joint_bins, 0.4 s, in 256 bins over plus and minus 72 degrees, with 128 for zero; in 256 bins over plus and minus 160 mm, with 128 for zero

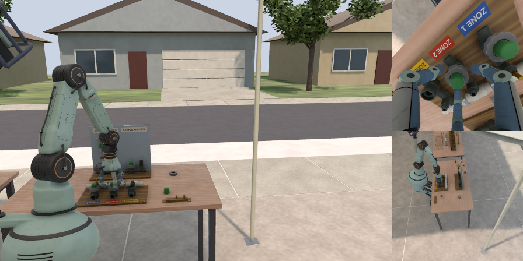R joints 31 9 138 14 25 -66, 246 -165 68, 0 0 -100, 93 38 0, 58, tips 0 -37 146, 32 19 146, -32 19 147. Torso joints 160. Base. Camera -1206 -464 685, 97 -8 -23, -9 -100 -1

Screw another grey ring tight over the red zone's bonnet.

128 128 128 128 128 124 102 128 130 128 127 127 128 129 127 128 128 128 128 128
